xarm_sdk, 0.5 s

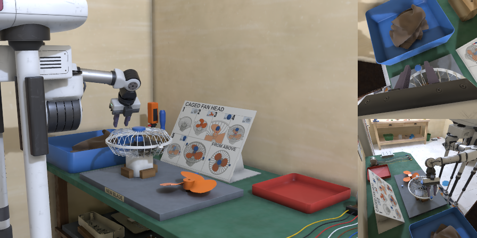R 683 421 206, 12 55 -83, 98 -19 1, 35. Base. Camera -232 -1105 530, 61 77 -17, 78 -62 0
arm.set_servo_cartesian([683.5, 421.4, 206.3, 179.3, -34.2, 79.5])
arm.set_gripper_position(274)
base.move(0.0, 0.0, 0.0)

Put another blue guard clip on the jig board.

arm.set_servo_cartesian([683.2, 423.3, 184.4, 179.0, -34.3, 79.9])
